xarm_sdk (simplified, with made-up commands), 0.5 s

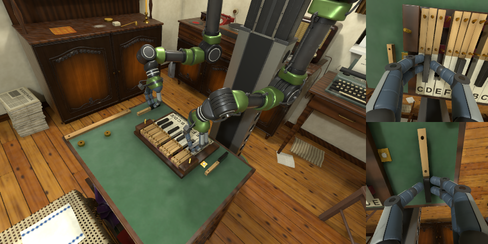R 371 -246 812, 6 0 -100, -1 -100 0, 12, tips 0 -15 146, 12 15 146, -12 14 147. L 443 89 838, 14 8 -99, 0 -100 -8, 10, tips 0 14 144, 12 -13 147, -12 -13 146. Base. Camera 869 364 1397, -58 -47 -66, -70 71 11
right.set_servo_cartesian([371.0, -246.4, 812.0, 180.0, -3.3, -0.4])
right.set_gripper_position(84)
right.move_thumb(0.0, -15.0, 145.6)
right.move_index(11.5, 15.0, 146.3)
right.move_middle(-11.5, 14.1, 146.5)
left.set_servo_cartesian([443.3, 89.2, 837.7, -175.4, -8.1, -0.4])
left.set_gripper_position(65)
left.move_thumb(0.0, 13.5, 144.5)
left.move_index(11.5, -13.2, 147.0)
left.move_middle(-11.5, -13.3, 146.5)
base.move(0.0, 0.0, 0.0)

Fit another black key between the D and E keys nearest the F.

right.set_servo_cartesian([371.5, -244.4, 816.2, 180.0, -3.3, -0.4])
right.set_gripper_position(0)
right.move_thumb(0.0, 4.6, 136.6)
right.move_index(11.5, 1.0, 141.3)
right.move_middle(-11.5, -0.9, 140.5)
left.set_servo_cartesian([428.2, 111.6, 863.3, -176.5, -6.3, -0.3])
left.set_gripper_position(124)
left.move_thumb(0.0, 17.9, 145.0)
left.move_index(11.5, -17.4, 147.0)
left.move_middle(-11.5, -16.7, 146.5)
